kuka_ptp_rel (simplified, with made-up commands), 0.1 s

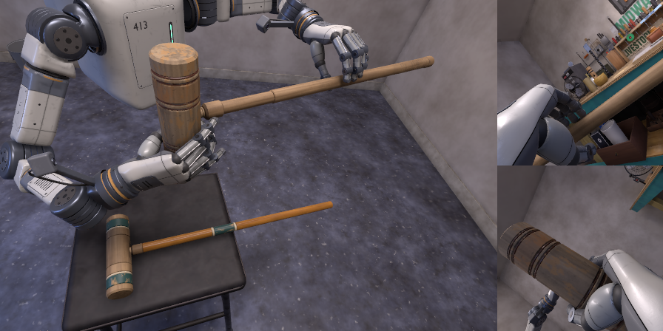R joints 6 37 4 106 143 -56 11, 393 -138 966, -28 91 32, 95 22 22, 34, tips 15 27 123, 20 93 127, 4 59 125, -12 74 122, -28 103 103. L joints 94 77 -83 129 29 -35 65, 508 161 994, 70 -24 -67, -62 27 -74, 40, tips 15 -19 125, 21 -74 126, 4 -74 125, -13 -75 122, -27 -77 109. Torso joints 402. Camera 671 -355 1245, -38 56 -73, 75 66 12

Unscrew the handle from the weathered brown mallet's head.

R: GRIP(19.0)
L: PTP_REL {A1 -5.55, A2 0.60, A3 2.16, A4 0.66, A5 -13.29, A6 0.86, A7 9.71}
L: GRIP(39.8)
